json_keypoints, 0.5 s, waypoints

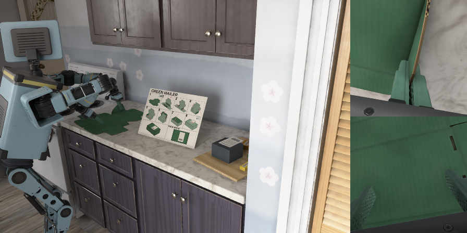R 427 17 40, 67 5 -74, 7 -100 -1, 98. L 681 153 33, 26 -4 -97, -5 100 -5, 2. Base. Camera -346 -1856 765, 57 74 -35, 78 -62 -3
{"right": {"points": [346.5, 10.8, 129.1, 423.0, 75.5, 40.7, 430.8, -41.9, 39.9]}, "left": {"points": [650.2, 157.6, 148.6, 680.5, 163.9, 32.1, 681.6, 141.7, 33.3]}, "base": [0.0, 0.0, 0.000]}

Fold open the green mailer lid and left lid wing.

{"right": {"points": [329.2, 13.5, 93.5, 408.3, 75.3, 4.4, 410.6, -45.3, 4.3]}, "left": {"points": [655.5, 147.4, 145.4, 686.8, 150.8, 29.1, 687.0, 130.8, 30.3]}, "base": [0.1, 0.0, 0.000]}
